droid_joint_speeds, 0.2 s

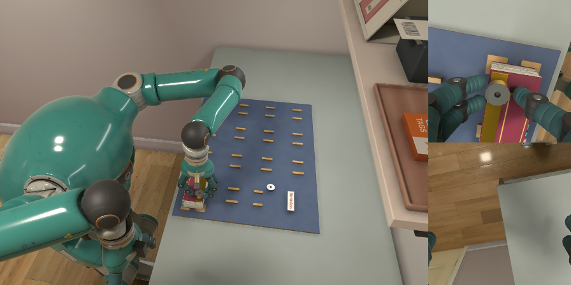R joints 46 134 9 106 137 -99 -59, 371 -346 1072, 0 0 -100, 0 100 0, 126, tips 0 -75 146, 12 74 147, -12 74 147. L joints 123 46 -68 117 -78 95 -66, 388 14 888, 0 0 -100, -97 -24 0, 27, tips 0 23 146, 12 -21 147, -12 -21 147. Torso joints 337. Base. Camera 615 -610 1754, -19 68 -70, 96 27 0

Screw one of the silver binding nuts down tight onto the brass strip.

[-0.01, 0.00, 0.00, 0.00, 0.00, 0.00, 0.00, 0.00, 0.000, 0.000, 0.000, 0.000, 0.000, 0.000, 0.000, 0.000, 0.000, 0.10, 0.00, -0.13, -0.05, 0.05, -0.08, 2.16, 0.78, 0.000, 0.000, 0.000, 0.000, 0.000, 0.000, 0.000, 0.000, 0.000, 0.001, 0.000, 0.000, 0.00]
